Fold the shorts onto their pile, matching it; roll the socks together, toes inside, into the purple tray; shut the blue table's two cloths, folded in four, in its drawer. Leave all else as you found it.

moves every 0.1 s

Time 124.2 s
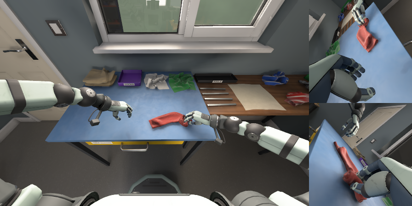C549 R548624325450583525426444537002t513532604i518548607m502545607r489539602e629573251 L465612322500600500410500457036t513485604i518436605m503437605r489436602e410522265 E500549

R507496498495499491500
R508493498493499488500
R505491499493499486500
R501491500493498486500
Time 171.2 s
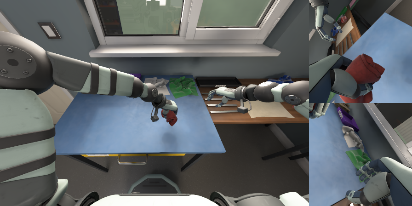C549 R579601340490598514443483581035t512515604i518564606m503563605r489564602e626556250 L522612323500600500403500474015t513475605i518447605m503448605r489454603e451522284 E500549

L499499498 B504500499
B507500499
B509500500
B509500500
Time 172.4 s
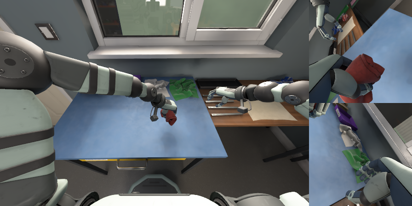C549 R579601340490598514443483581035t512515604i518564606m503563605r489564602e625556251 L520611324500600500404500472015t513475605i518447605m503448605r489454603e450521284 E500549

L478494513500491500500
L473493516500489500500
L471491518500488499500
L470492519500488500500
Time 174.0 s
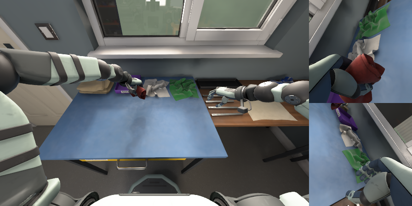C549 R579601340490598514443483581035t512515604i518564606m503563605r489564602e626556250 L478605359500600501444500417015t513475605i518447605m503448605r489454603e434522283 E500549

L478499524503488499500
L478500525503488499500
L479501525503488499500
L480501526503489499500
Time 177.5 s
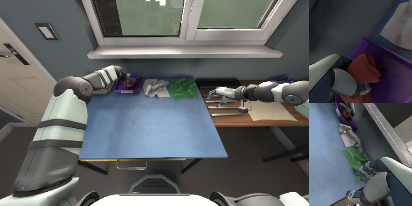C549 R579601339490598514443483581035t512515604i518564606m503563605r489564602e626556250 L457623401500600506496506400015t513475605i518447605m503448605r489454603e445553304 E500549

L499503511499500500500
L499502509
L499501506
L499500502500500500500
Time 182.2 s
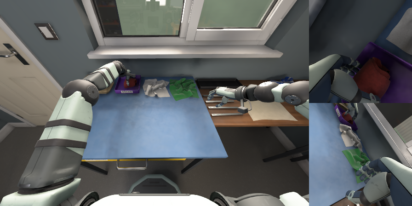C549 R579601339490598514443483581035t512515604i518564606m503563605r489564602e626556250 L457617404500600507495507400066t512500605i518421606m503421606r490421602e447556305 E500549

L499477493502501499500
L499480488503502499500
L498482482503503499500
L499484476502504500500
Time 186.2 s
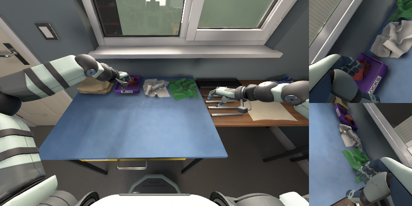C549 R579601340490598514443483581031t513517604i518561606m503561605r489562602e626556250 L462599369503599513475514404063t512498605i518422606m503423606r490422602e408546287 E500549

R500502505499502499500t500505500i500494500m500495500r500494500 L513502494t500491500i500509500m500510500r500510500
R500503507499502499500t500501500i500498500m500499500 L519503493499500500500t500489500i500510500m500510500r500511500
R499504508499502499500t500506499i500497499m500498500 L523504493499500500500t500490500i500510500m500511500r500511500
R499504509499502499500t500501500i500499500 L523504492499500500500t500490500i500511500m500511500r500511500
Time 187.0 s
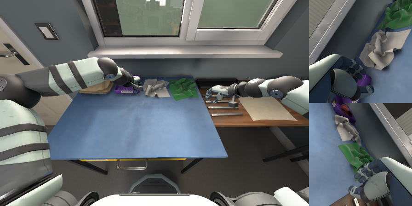C549 R579605348493599511449487585019t513524604i518555605m503556605r489557602e622551258 L480603364503599510476511404025t513480605i518443606m503443606r490442602e419544293 E500549

R499504509499502499500m500501501 L523504495499500500500t501492498i500505499m500503499
R499504509499502499500i500501500 L522504495499500500500t500499500i500501500m500501500
R499503509499503499500 L522505496499500500500i500499500
R499504509498503499500 L522505496499500500500m500499500
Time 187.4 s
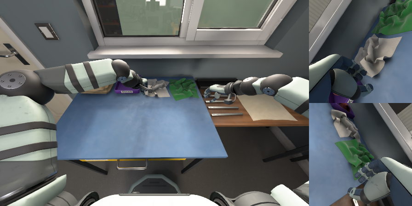C549 R579607352495599509452490587022t513522604i518557605m503557606r489557602e619548262 L489606362503600509476509403021t513478604i518444605m503444605r490443602e426543296 E500549

R499504509499503499500 L522504497499500500500t500501500i500499500e521504509
R499504509499502499500 L522504497499500500500
R499504509499502499500 L521505498499500500500
R499504509499502499500 L522505498499500501500
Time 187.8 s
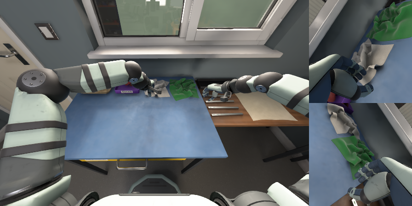C549 R579609356496600507455492589022t513522604i518557605m503557606r489557602e616547266 L499608362502600507476507403022t513478604i518444605m503444605r490443602e435544299 E500549

R499504509499503499500 L522505499499499501500
R498504509499502499500 L522505499499499500500
R498504509499502499500 L521505500
R498504509499502499500 L521505501499500500500
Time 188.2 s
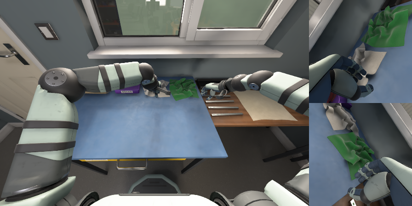C549 R579611360497600505458494590022t513522604i518557605m503557606r489557602e613546271 L508610362502600505477506403022t513478604i518444605m503443605r490443602e444545301 E500549

R498504509499502499500 L522505501499499500500
R498504510499502500500 L522505501499499500500
R498504510499502500500 L522506501499499500500
R498504510499502499500 L522506502
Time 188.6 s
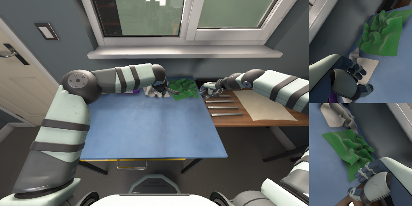C549 R578613365498600503460496592022t513522604i518557605m503557606r489557602e610546276 L518613363501600503478503403022t513478604i518444605m503443605r490443602e455547302 E500549

R498505509499502499500 L522506502499500500500
R497505509499502499500 L521505503499500500500
R497505509 L521505504
R497504510500502499500 L522506504499499500500
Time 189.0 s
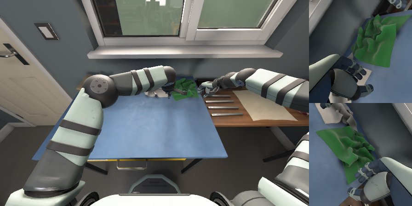C549 R577616369499600502462498593022t513522604i518557605m503557606r489557602e606546280 L527616364501600502478502402022t513478604i518444605m503443605r490443602e466550301 E500549

R497504510499502499500 L522506504
R497504510499502500500 L522506505499499501500
R497503508499502500500 L518505505
R498502506 L515504503
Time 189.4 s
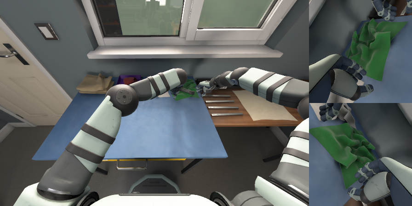C549 R576618373499600500465500594022t513522604i518557605m503557606r489557602e602547284 L536618367500600500480499402022t513478604i518444605m503443605r490443602e479555298 E500549

R498501503 L508501501
hold
R499499499
L498499499
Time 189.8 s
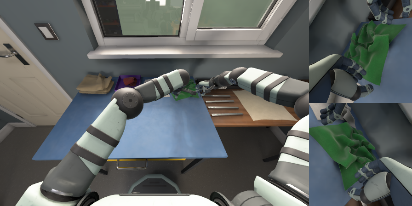C549 R576618374500600500465500594022t513522604i518557605m503557606r489557602e601548286 L538619367500600500480500402022t513478604i518444605m503443605r490443602e483557297 E500549

hold
hold
R500503500 L500503498500504500500
R500508501500498499500 L501509498500510500500
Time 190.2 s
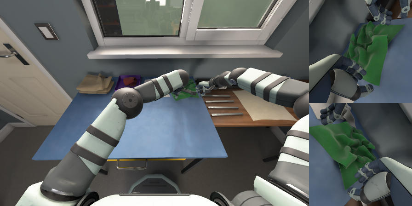C549 R576619374500600500465500594022t513522604i518557605m503557606r489557602e601548286 L538620367500600500476500403022t513478604i518444605m503443605r490443602e483558298 E500549

R500513503500497499500 L502514499500514500500
R500514503500496500500 L502515500500515500500
R500510502 L502511499500512500500
L501505498
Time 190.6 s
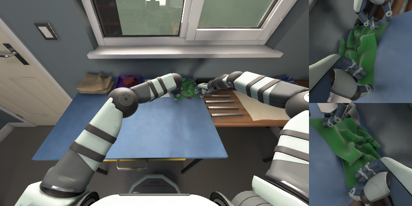C549 R577624375500600500461500592022t513522604i518557605m503557606r489557602e600551288 L540625367500600500458500409022t513478604i518444605m503443605r490443602e479560300 E500549

hold
L498499498
hold
R499500499
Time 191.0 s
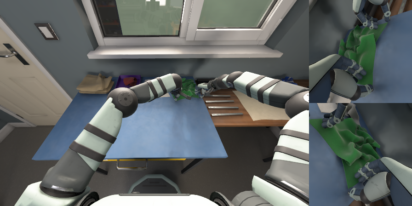C549 R577624376500600500461500592022t513522604i518557605m503557606r489557602e600551288 L539625367500600500458500409022t513478604i518444605m503443605r490443602e479560300 E500549

R500502499 L499501499
R500502498 L499502498
R499502498 L499502498
R499503498 L498502499
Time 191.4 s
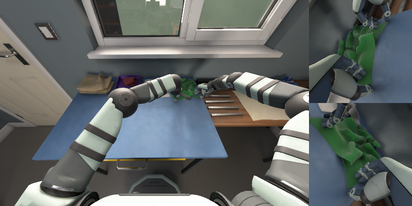C549 R577625376500600500461500592022t513522604i518557605m503557605r489557602e601551288 L539626367500600500458500409022t513478604i518444605m503443605r490443602e479560300 E500549

L499503499
L499503499
hold
R499503499
Lm500499501
hold
Rm501501500 Li500499501
hold
Ri499500501 Lm501499501
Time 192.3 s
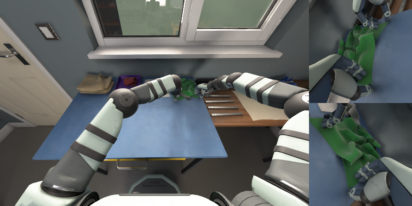C549 R577625376500600501461499592022t513522604i518556605m504556605r489557602e601552289 L540626368500600500458500409021t513478604i517444606m503444605r490443602e479561301 E500549

Ri499501501r500499500 Li501500500r500501500
Rt500503500i500498500m499497500r500495500 Lt500497500i500504500m500503500r500504500
Rt500504500i500495500m499496500r500494500 Lt500495500i500506500m500505500r500505500
Rm500496500r500494500 Lm500505500r500505500
R500503498499500499500t500504500i500495500m500496500r500494500 Lt500496500i500506500m500505500r500505500
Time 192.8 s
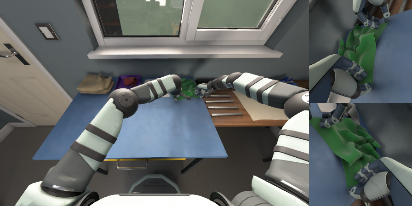C549 R577625376500600501461499592015t513525604i517552605m503553605r489551602e601552289 L540626368500600500459500409013t513474604i518449606m504448605r490447602e479561301 E500549

Ri500495500m500496500r500494500 Lt500496500i500506500m500505500r500505500
Rt500503500i500495500m500496500r500494500 Lt500496500i500506500m500505500r500506500
Rt500504500i500495500m500496500r500494500 Lt500496500i500506499m500505500r500506500
Ri500495500m500496500r500494499 Lt500496500i500506499m500505500r500506500
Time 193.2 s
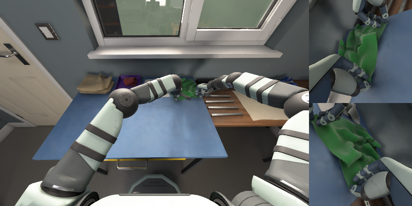C549 R577625376500600501461499592006t513528604i517546605m503548605r489544603e601552289 L540626368500600500459500409002t513470604i518456606m504454605r490454603e479561301 E500549

Rt500504500i500495500m500496500r500494499 L498502498t500496500i500505499m500505500r500506500
Rt500504500i501495499m500495500 Lt500495500i500505499m500505500r500506499
Rt500504500i501495498m500495500 Lt500494500m500505500
Rt500505500m500495500 L499503498t499493500
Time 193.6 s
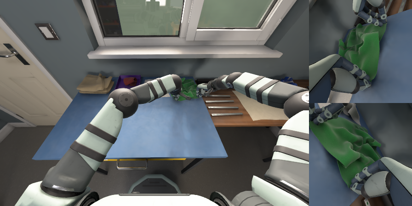C549 R577625376500600500461500592000t513531605i518541605m503543605r489538602e600552289 L540626368500600500458500409000t513469606i518459605m504460606r490461602e479561301 E500549

Rt500506500m500495500 Lt500492497i499505498m500502499
Rt500506500i499498500m500496500 Lt501484493i498509496m500504497
Rt500507499 L499503499t502478489i498512494m501507496
Rt500507499 Lt503478490i498512494
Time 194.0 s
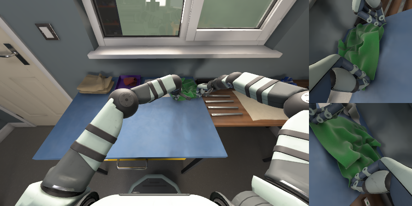C549 R577625376500600500461500592000t513534606i518542605m503539605r489538602e600552289 L540626368500600500458500409000t511464604i517461604m504461605r490462602e479561301 E500549

R500503499t501511497m500498499 Lt504480491m500506497
Rt502519493i499491496m501496497
Rt503526489i498487494m501494496
Rm501494497
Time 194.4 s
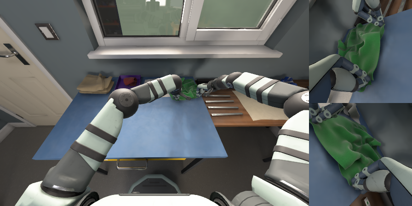C549 R577625376500600500461500592000t512539605i519541605m504538605r489538602e600552289 L540626368500600500458500409000t511461603i519462604m503462605r490462602e479561301 E500549

L498503499
Rt503520491
L499502499
hold
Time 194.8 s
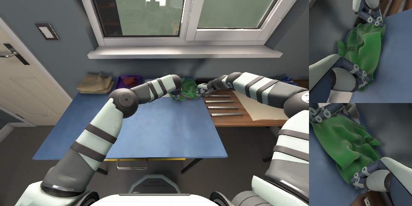C549 R577625376500600500461500592000t513541604i521541605m505538605r489538602e600552289 L540626368500600500458500409000t511461603i519462604m503462605r490462602e479561301 E500549

hold
R499503498
L498503498
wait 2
L499502499
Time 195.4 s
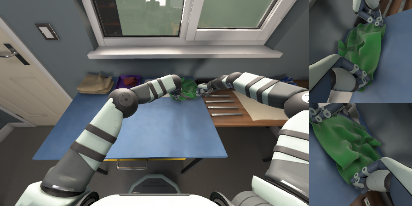C549 R577625376500600500461500592000t513541604i521541605m505538605r489538602e600552289 L540626368500600500458500409000t511461603i519462604m503462605r490462602e479561301 E500549

hold
hold
hold
R498501499t502519491i496489495 L499501499t504484493i497510496r500499501
R498499499500499500500t501508496i497496498m499501499r500507501 L499499499t503494497i498503498m501498499r499493501
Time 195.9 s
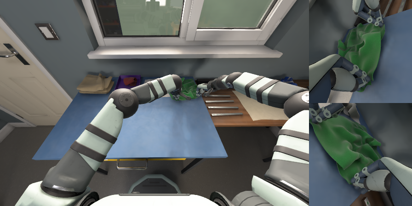C549 R577625376500600500461500592000t512541604i518541605m505538605r489538602e600552289 L540626368500600500458500409000t511460603i518462604m503462605r490461602e479561301 E500549

R498498500t500488501i499510501m499515501r499515501 L499498500t502512501i500488502m499485502r499482502
R498497500500499500500t500478501i501518501m500520501r499521501 L499496500t503519502i500478502m500479501r499476501
R497495500t501480501i500519500m499521501r500514500 L499495499t502526503i500477501m499481501r500484499
R497494500500499500500t500483500i498517498m499513500r501508499 L499494499t501517501m501489499r501492498
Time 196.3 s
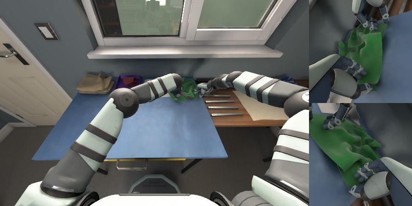C549 R576624376500600500460500591024t513523605i519560606m504558606r488558603e600551288 L540625368500600500458499409026t513480605i518441606m502441605r489439603e479560300 E500549

R497494500500499500500i498507498r501506499 L499495499m501494500r501497499
R497495500500498500500i499501500 L499495499m501497500
R498496500m500501500 L499495499
R498496500 L499495499
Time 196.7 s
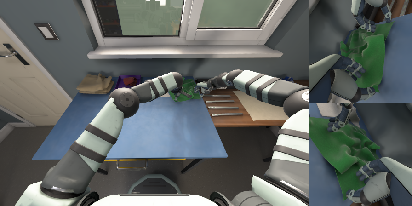C549 R575622376500600500458500591034t513516605i517563605m503562606r489563602e599550289 L540623368500600500458500409034t513484604i518437605m503437605r490437602e480559299 E500549

R498495500500499500500 L499495499
R497495500 L499495499
hold
R499498499
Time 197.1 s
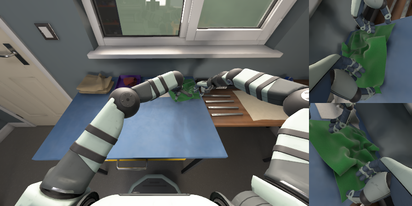C549 R575621377500600500457500590034t513516605i517563605m503562606r489563602e599550289 L540622368500600500458500409034t513484604i518437605m503437605r490437602e480559299 E500549

hold
hold
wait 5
R500505500502500500500 L500506499502502498500
R501510502504500501500 L501511499504502497500
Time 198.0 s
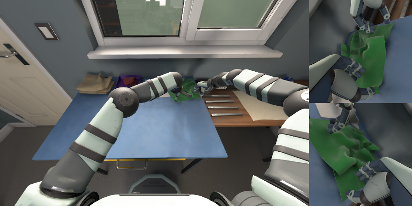C549 R575622377500600501457499590034t513516605i517563605m503562606r489563602e599550289 L540624369501600501457502410034t513484604i518437605m503437605r490437602e479559300 E500549

R500509502 L500509500
R499503500
L499499498501501500500
hold
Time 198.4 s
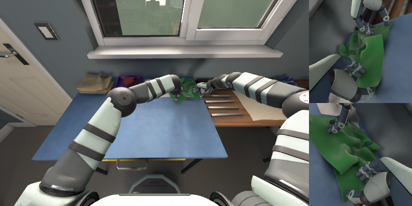C549 R575624378499600503457497590034t513516605i517563605m503562606r489563602e600552289 L541625369502600504456504410034t513484604i518437605m503437605r490437602e477560301 E500549

hold
hold
hold
R499501499 L499501499
R499502499 L499502499
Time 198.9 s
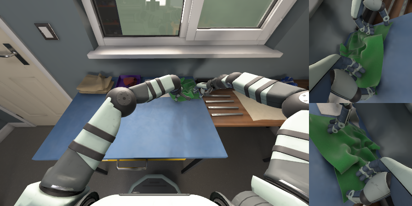C549 R575625378499600503457497590034t513516605i517563605m503562606r489563602e600552289 L541626369502600504456504410034t513484604i518437605m503437605r490437602e477560301 E500549

R499503499 L499503499
R499504499 L498504498
R500505499 L498504499
L499505499
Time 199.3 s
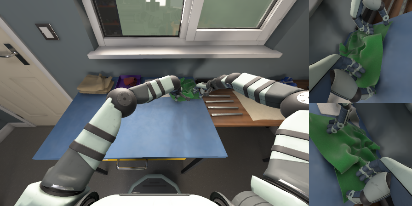C549 R576625379499600504457496590034t512516605i517563605m503562606r489563602e600553290 L541626369502600504456505410034t513484604i518437605m503437605r490437602e478561302 E500549

R500505499 Lt499501500
L499504499
Lt499501501
hold
L499504500
hold
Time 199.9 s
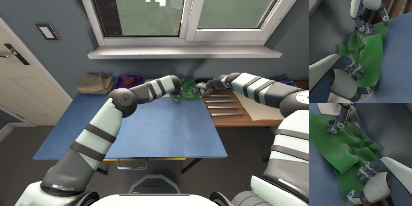C549 R576625379499600503457497590034t512516604i517563605m503562606r489563602e600553290 L541626370502600504456504410034t513484605i518437605m503437605r490437602e478561302 E500549

hold
Rt500502500i500498500m500498500r500499500 Lt500498500i500502500m500502500r500502500
Rt500505500i500495500m500494500r500495500 Lt500495500i500505500m500505500r500505500
Ri500495500 L499504499m500505500r500505500
Rt500505500i500494500m500494500r500496500 Lt500495500i500505500m500505500r500505500
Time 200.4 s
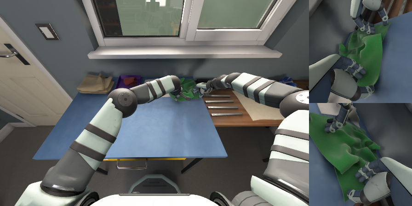C549 R576625379499600503457497590027t512518604i517558605m503557606r489559602e600553291 L541626369502600504456504410026t513481605i518441605m503442605r490442602e478561302 E500549

Rt500505500i500494500m500494500r500496500 L499503500t500495500i500505500m500505500r500505500
Ri500494500m500494500r500496500 Lt500495500i500505500m500505500r500505500
Rt501505500i500494500m500494500r500496500 L499504500t500495500i500505500m500505500r500505500
Rt501505500i500494500m500494500r500496500 Lt500495500i500505500m500505500r500505500
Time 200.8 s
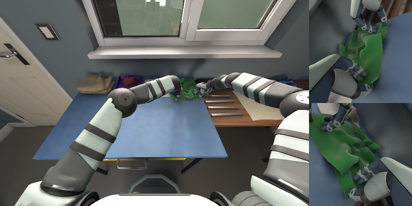C549 R576625379499600503457497590017t512521605i517551606m503550606r489554602e600553291 L541626369502600504456504410016t512476605i518448606m503448605r490448602e478561302 E500549

R500504499t501506500i500494500m500494500r500496500 Lt500495500i500506500m500505500r500505500
Rt500506500i500494500m500494500r500496500 L499503500t500494500i500506500m500505500r500505500
Rt500506500i500494500m500493500r500495500 Lt500494500i500506500m500506500r500505500
Rt500506500i500493499m500494500r500495500 Lt500494500i499506500m500506500r500505500
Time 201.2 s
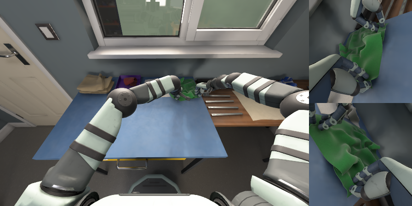C549 R576625379499600503457496590003t512527605i517544606m503542606r489549602e600553290 L541626369502600504456504410002t512470605i518454606m503455606r490454602e478561302 E500549

Rt500506500i500494498m500495499r500495500 Lt500494500i499506499m500506500r500506500
Rt500506500r500495500 L499504499t500494500i500507499m500506500r500506500
R499505498t500503499r500495500 Lt500494499r500506500
Rt501511496i500494497m501496498r500493500 L499504499t501490497i499506498m500504498
